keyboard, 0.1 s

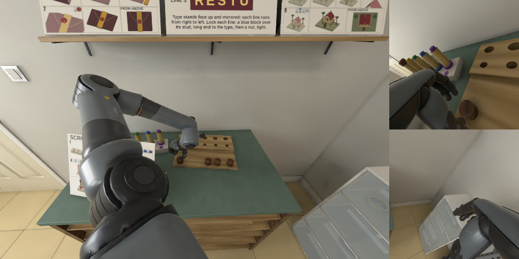R 515 204 55, 0 100 0, 79 0 61, 96, tips 17 -13 122, 29 106 123, 6 107 125, -18 107 121. L -86 556 501, 0 100 1, 75 1 -66, 45, tips 17 -16 123, 26 -78 124, 6 -78 124, -13 -41 66. Base. Head 52 37. Camera 635, 0 60 80, 100 0 0

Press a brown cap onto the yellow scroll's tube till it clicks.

L> d1 f6 w2
